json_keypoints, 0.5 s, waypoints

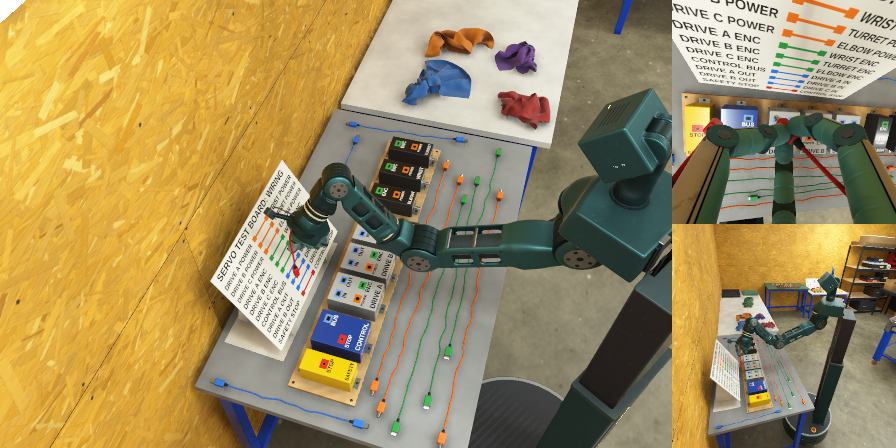R 568 350 347, 33 -3 -95, 12 -99 7, 3, tips 0 -3 146, 12 7 151, -12 7 151. Base. Camera -207 841 1556, 49 -38 -78, -66 -75 -5
{"arm": {"points": [528.7, 352.9, 460.3, 566.3, 361.4, 346.1, 569.1, 338.3, 347.7], "thumb": [0.0, -2.7, 145.6], "index": [11.6, 6.7, 150.9], "middle": [-11.9, 6.9, 150.8]}, "base": [0.0, 0.0, 0.000]}

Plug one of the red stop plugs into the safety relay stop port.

{"arm": {"points": [596.1, 266.5, 535.7, 638.6, 299.7, 427.9, 636.2, 278.9, 422.7], "thumb": [0.0, 2.8, 142.7], "index": [-10.4, -6.3, 136.1], "middle": [11.1, -6.1, 136.3]}, "base": [-0.1, 0.0, 0.000]}
